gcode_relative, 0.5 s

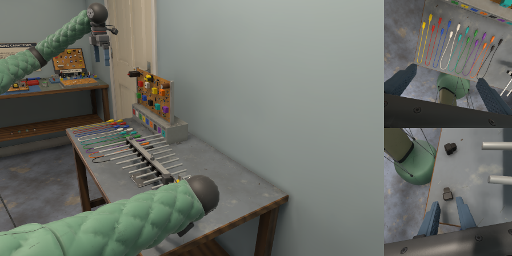R 705 -256 47, -39 43 -81, 74 67 0, 30. L 492 535 367, 0 0 -100, 47 -88 0, 110. Camera 675 -833 577, 17 91 -38, 98 -17 3

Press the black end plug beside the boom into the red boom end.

T1 G91 G1 X0.1 Y2.7 Z-2.0 A0.5 B0.2 C0.2 S30.3
T2 G91 G1 X-1.0 Y0.7 Z0.1 A0.0 B0.0 C0.1 S110.0
